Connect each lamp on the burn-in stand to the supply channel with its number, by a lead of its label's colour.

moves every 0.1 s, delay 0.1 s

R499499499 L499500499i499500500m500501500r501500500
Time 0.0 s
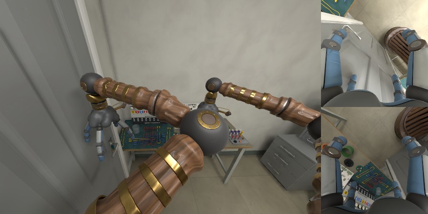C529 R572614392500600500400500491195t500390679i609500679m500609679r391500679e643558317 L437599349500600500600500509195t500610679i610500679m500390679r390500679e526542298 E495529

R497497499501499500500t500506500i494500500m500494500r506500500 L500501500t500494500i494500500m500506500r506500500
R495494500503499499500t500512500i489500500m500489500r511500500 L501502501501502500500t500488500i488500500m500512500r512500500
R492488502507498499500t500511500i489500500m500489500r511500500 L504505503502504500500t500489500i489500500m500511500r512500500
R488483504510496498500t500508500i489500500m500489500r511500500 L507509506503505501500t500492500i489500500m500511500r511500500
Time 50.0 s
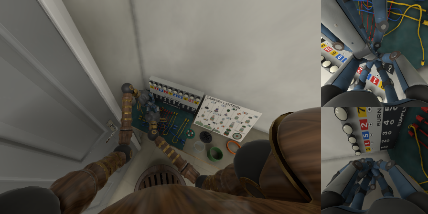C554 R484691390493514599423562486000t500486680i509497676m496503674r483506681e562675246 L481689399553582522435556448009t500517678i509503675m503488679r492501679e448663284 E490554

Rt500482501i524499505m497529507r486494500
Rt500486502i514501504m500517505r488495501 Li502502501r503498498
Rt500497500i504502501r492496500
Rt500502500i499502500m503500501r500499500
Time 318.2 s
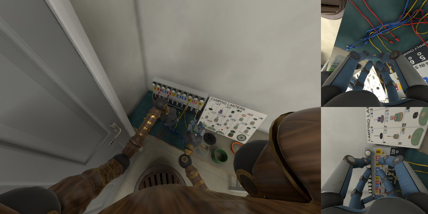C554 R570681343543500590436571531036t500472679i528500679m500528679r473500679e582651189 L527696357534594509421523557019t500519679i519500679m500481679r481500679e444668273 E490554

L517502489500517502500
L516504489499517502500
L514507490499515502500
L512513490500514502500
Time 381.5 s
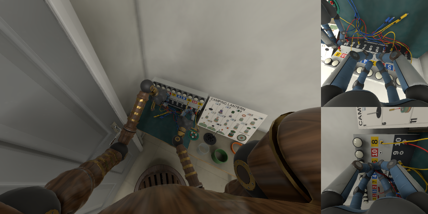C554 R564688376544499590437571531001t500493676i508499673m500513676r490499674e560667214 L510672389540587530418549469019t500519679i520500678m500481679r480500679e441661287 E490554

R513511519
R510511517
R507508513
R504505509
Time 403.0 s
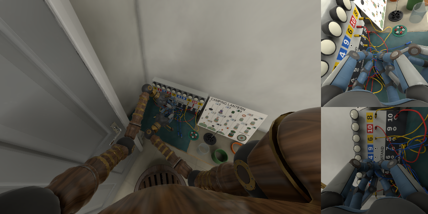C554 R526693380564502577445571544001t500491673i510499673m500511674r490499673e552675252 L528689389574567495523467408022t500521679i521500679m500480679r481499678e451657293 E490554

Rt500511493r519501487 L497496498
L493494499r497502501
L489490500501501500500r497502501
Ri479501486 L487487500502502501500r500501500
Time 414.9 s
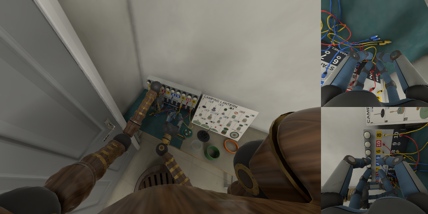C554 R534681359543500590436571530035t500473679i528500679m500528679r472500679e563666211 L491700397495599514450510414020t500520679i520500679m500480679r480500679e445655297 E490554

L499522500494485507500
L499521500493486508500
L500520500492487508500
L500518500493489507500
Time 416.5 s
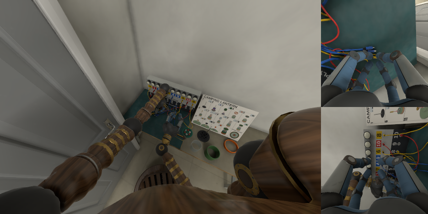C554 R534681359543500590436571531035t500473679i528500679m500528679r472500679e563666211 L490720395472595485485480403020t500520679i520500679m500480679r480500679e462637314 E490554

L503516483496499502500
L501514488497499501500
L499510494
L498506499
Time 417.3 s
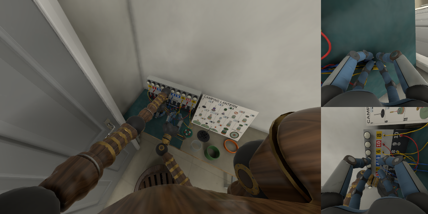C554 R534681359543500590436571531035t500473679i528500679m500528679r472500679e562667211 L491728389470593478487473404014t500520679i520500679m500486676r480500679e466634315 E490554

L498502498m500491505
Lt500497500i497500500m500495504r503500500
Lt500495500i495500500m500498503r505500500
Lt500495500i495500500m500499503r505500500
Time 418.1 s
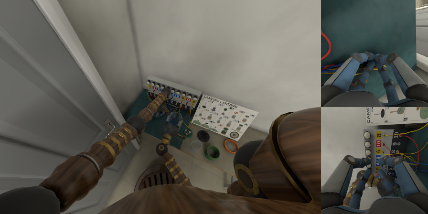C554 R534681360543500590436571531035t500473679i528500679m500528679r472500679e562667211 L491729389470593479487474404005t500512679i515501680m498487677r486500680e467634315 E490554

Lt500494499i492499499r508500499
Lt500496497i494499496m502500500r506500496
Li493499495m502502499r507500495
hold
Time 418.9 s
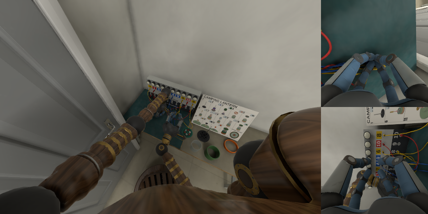C554 R534681360543500590436571531035t500473679i528500679m500528679r472500679e562667211 L491729389470593479487474404004t500511679i513502680m498487677r488500680e467634315 E490554

L499494499503500499500r506500497
L500488499504501498500t500497498
L501483499506503497500
L501482498507506497500i494499497
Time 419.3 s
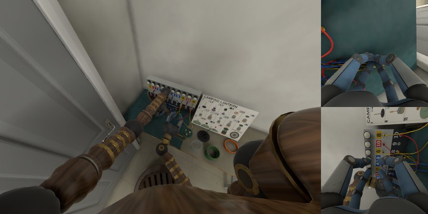C554 R534681359543500590436571530035t500473679i528500679m500528679r472500679e563666211 L491725390472595484485479403005t500510679i512500679m499486678r488499679e463639311 E490554

L501482497507509498500r505500497
L502485497505513500500t500499500i498500499m500500501r503500499
L502488497504516501500t500497500i495500499m500503501r505500499
L502489497504517501500r505500500
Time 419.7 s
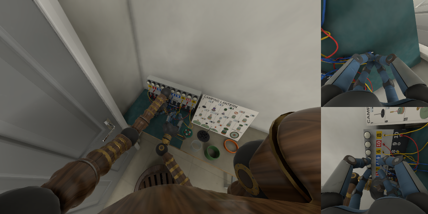C554 R534681359543500590436571531035t500473679i528500679m500528679r472500679e563666211 L492718390472596497469489406005t500510679i513499680m500485679r488499680e457648304 E490554

L502489497503517501500i494500499m500505500r505500499
L501490496503517502500m500507499
L501489496503518502500m500508499
L501490496503518502500t500497498i493500496m500506497r507500496
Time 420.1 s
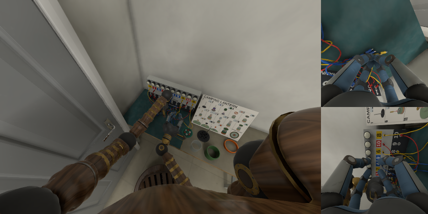C554 R534681359543500590436571531035t500473679i528500679m500528679r472500679e563666211 L493714389472595510445492417003t500510680i512499681m500487681r488499681e453653298 E490554

L501489497504517501500t500495497i491500495m500507495r510500495
L501490496503517501500
L501490497503517502500i491499495
L501490497504517502500e488507491
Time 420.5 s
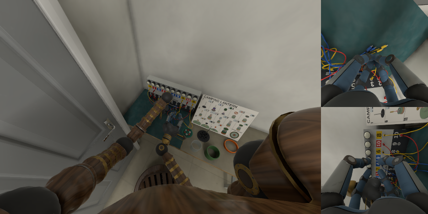C554 R534681360543500590436571531035t500473679i528500679m500528679r472500679e563667211 L494709388474594522425495434002t500510680i512500681m501488680r489499681e448657293 E490554

L502489497504518501500r508499495
L501490496503518501500
L501490497503517501500t500496497
L500490498504517500500i492499496
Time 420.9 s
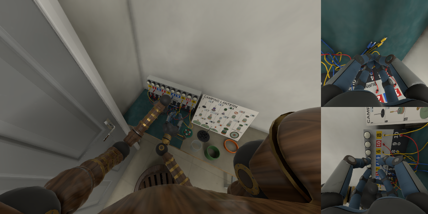C554 R534681360543500590436571531035t500473679i528500679m500528679r472500679e563667211 L495705388480592533410496457002t500510679i512499681m501488680r489499681e443661288 E490554

L500491498504517499500r508499496
L500492499503516497500
L500492500503516496500
L500493501504516494500i493499496
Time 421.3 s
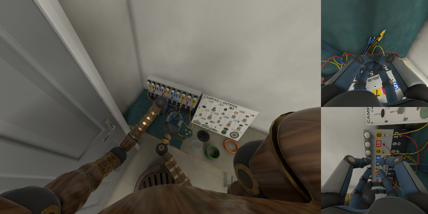C554 R534681360543500590436571531035t500473679i528500679m500528679r472500679e563667212 L496701388492591542402500481002t500510679i511499681m500488680r489499680e439664281 E490554

L499493502504516493500
L499494502503516493500m501506497
L499494502503516493500t500497498
L500493502503516492500i493498496m501506496
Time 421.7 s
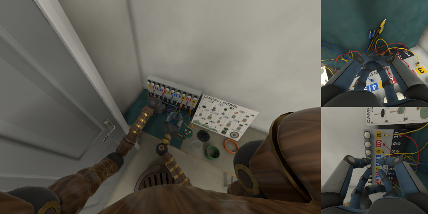C554 R534681360543500590436571531035t500473679i528500679m500528679r472500679e563667212 L496698389512588546401510507002t500510679i512499680m501488680r489499680e436667274 E490554

L500493502503516492500r507499496
R495500501500499500500 L500494502504516492500i493499496
R489501502500498500500 L499494502504516493500m500506497
R482502504500496500500 L499493503503516493500t500497498
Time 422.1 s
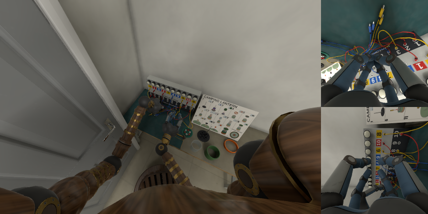C554 R532681360542500591436571530035t500473679i528500679m500528679r472500679e563667212 L497696391533583545407520532003t500510679i512499680m501487679r489499680e433669270 E490554

R475503506500494500500e496503509 L500493503503516492500
R467504509500492500500 L500494503503516492500
R462505510500491500500 L500495502503516493500
R459505510500490501500 L499494503503516493500
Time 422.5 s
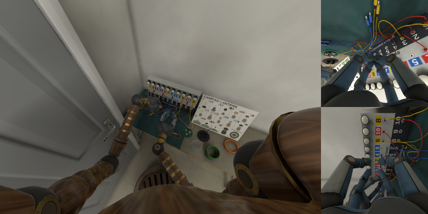C554 R520683364533500594434571524035t500473679i528500679m500528679r472500679e562668216 L498693392552576538421528554003t500510679i512499680m501487680r489498680e429668271 E490554

R461505510500490501500 L500493503503516493500
R466505509500491500500 L500494503503514493500
R472504507500493500500 L500495502502512494500
R480502504499495500500 L500496500502508496500m501505497
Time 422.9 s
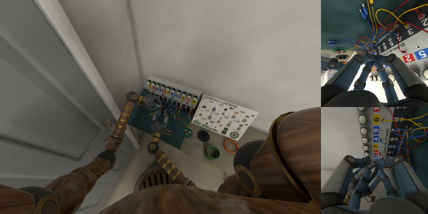C554 R503686368521499598431571515035t500473679i528500679m500528679r472500679e561671225 L499690393567569527438532572003t500510679i512499680m501487680r489498680e425666275 E490554

R488501502499496500500 L501497500501505498500r506499497
R495500501500498500500 L501498499500503499500i494500497
Lt500498498
R500499499 Lm500505497
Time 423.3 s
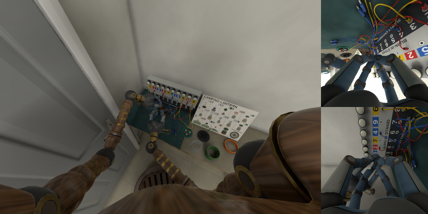C554 R498687370517500599430571512035t500473679i528500679m500528679r472500679e560672228 L499689393571566523444533576003t500510679i512499680m501487679r489498680e423664278 E490554

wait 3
L501500499t500501500i498499499m500503500r501499499
L502500499
Lm500504499
Lm500505499
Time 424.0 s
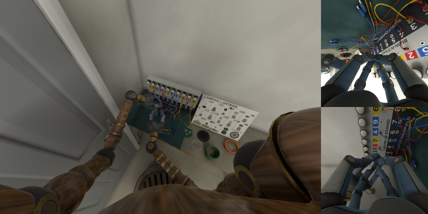C554 R498686370516500599430571512035t500473679i528500679m500528679r472500679e560672228 L499690393571566523444533576005t500512678i512500680m501487680r488499680e423664278 E490554

hold
Lr502498499
R503499498 L500500499t500501499i496499497m501505496r503498497
R508499497500502500500 Lt500501498i495498496m501506495r504498496
R514498495500503500500 Lt500495496i488498492m500513491r512498492
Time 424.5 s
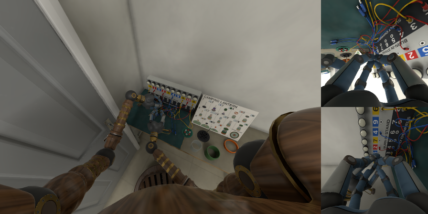C554 R498686370517500599430571512035t500473679i528500679m500528679r472500679e560672227 L499690393571566523444533576005t500513678i512500680m501488681r488498680e423664278 E490554

R521496493500505500500 Lt500492495i484498490m500517489r515498491
R529495491500507500500 Lt500494497i488498492m500513491r512498493
R537494489501509500500 Lt500503500i500499497m500502496r499498498
R541493488501510500500e500494481 Lt500513502i513499501m499488500r486499501
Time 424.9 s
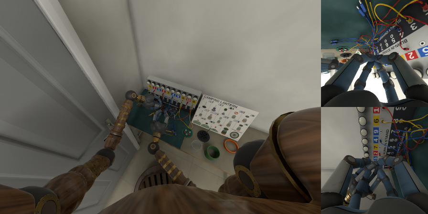C554 R508685367524501597431571516035t500473679i528500679m500528679r472500679e561671223 L499690393571566523444533576002t500511676i511500678m501489678r490499678e423664278 E490554

R541493488500510500500 Lt500515502i517499502m500484501r482499502
R538494489500509500500 L500499499500499500500t500510502i513499502m500487502r486500502
R532495490501508500500 L500499499499497500500i506500501m500494501r494501501
R524496492501506500500 L500500499498494501500t500499500i501500500m499499500r500501500
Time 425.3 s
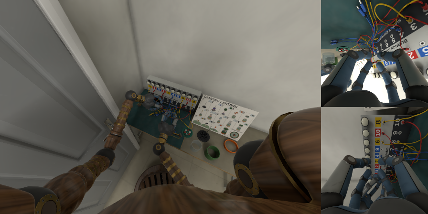C554 R526683362537500593434571526035t500473679i528500679m500528679r472500679e562668214 L499690394571566523444533576030t500525678i525499679m501476678r475498679e423664278 E490554

R517497495500505500500 L499501499497490501500i499500500m499501500
R510498496 L499501499496487501500i498500500
L499501500495485502500t500499500m500501500r501501500
L499502500494483502500t500501501r500501500
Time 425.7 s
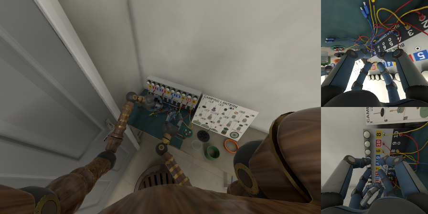C554 R534681360543500590436571530035t500473679i528500679m500528679r472500679e562666211 L498690394566568530434536566030t500525678i526499679m500475679r475499679e425666275 E490554

L498502500494483502500t500494497i488500494m500511494r511501494
L498502499494483502500t500499500i499500500m500501500r502500500
L499501500494483503500t500494497i491500495m500508496r508500496
L499502500494483503500t500488494i483501490m500516491r517500491
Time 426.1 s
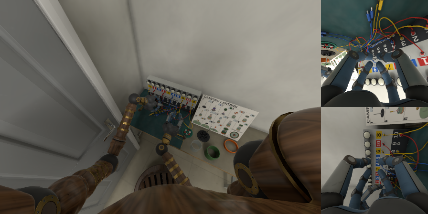C554 R534681360543500590436571530035t500473679i528500679m500528679r472500679e562666211 L497692394556574539418539543021t500521677i519499676m500481676r480500676e429668271 E490554

L499502500494483502500t500501501i501501501m500498501r499500501
L499502499494483502500t500496498i493500496m500507496r508500496
L499501500494483502500t500507504i511499506m500491506r490500506
L499501500494483502500t500503502i505500503m500495503r495500503
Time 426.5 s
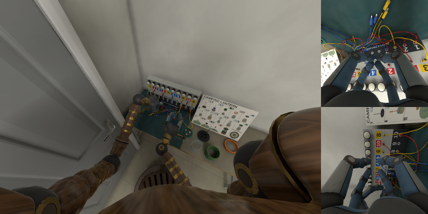C554 R534681360543500590436571530035t500473679i528500679m500528679r472500679e562666211 L496693395542579544409539516012t500517676i513500674m500486674r486500674e431668271 E490554

L498502500494483503500t500497499i496500498m500504498r504500498
L499502500494483502500t500500501i501500500m500500501r500500501
L499502500493483502500t500495497i493500496m500508496r508500496
L498501501493483502500t500503502i505500504m500495503r495500503
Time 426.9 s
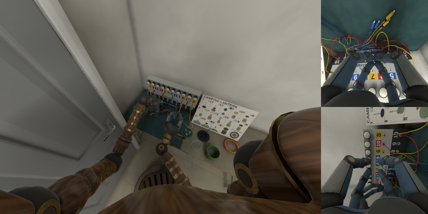C554 R534681360543500590436571530035t500473679i528500679m500528679r472500679e562667211 L495694396528585546408537488012t500517676i514500674m500486675r486500675e434667274 E490554

L499501501494483502500t500504502i507500504m500494503r493500503
L499502501494483503500t500504503i507500504m500493504
L499502500494483503500r496500502e503491519
L498502500494483502500t500499500i499500500m500501500r501500500
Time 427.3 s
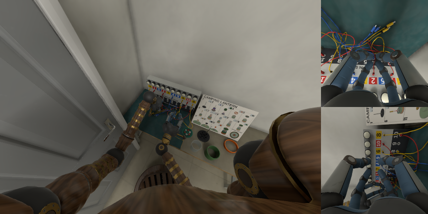C554 R534681360543500590436571530035t500473679i528500679m500528679r472500679e562667211 L494696396513590542414531460020t500520678i519500678m500481678r481500678e436665280 E490554

L498501501494483502500t500499500i500500501m500500501r500500501
L498501501494483502500
L499502501493483502500m500499500
L499502501493484502500m500501500r501500500
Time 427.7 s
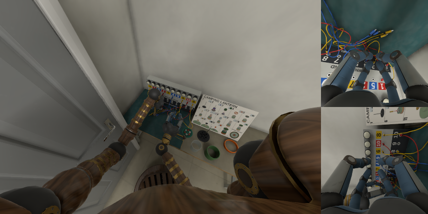C554 R534681360543500590436571530035t500473679i528500679m500528679r472500679e562667211 L492697397500594535427524436020t500520679i520500679m500480679r480500679e438661288 E490554

L498501501494484502500
L498502500494483502500
L498502501494483502500
L498505501493484503500
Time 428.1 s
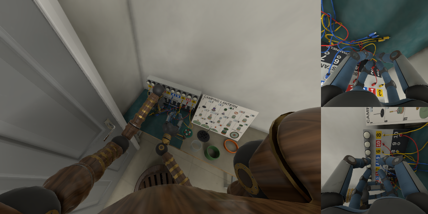C554 R534681360543500590436571530035t500473679i528500679m500528679r472500679e562666211 L491698397489596524445515418019t500520679i520500679m500481679r480500679e443656296 E490554

L498511501492484503500
L499517501491485503500
L500524501490486504500
L500527501490488504500
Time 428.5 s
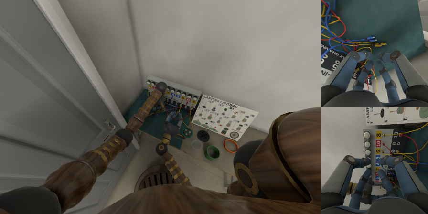C554 R534681360543500590436571530035t500473679i528500679m500528679r472500679e562666211 L490704397481598508467502406019t500520679i520500679m500481679r481500679e449649304 E490554

L500526501491490504500
L500521500493492503500
L500514499496495502500
L499507498498497501500
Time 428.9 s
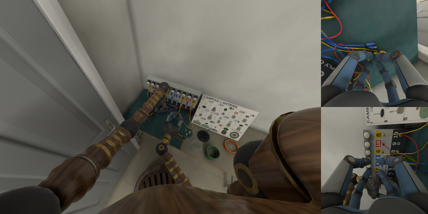C554 R534682360543500590436571530035t500473679i528500679m500528679r472500679e562666211 L490715397474596491484486402019t500520679i520500679m500481679r481500679e458639313 E490554

L499502498
hold
hold
hold
